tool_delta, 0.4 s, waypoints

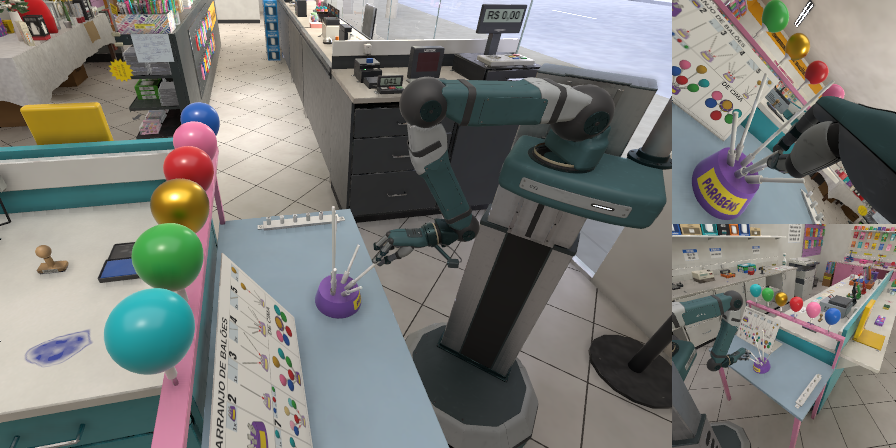R 128 653 712, -62 79 -1, -78 -61 -11, 0, tips 15 34 125, 16 52 126, 6 44 69. Base. Camera 673, 2 60 80, 100 -3 0

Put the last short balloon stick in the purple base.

R500500504500500500501t500507498i500499499m500500500 B500500500
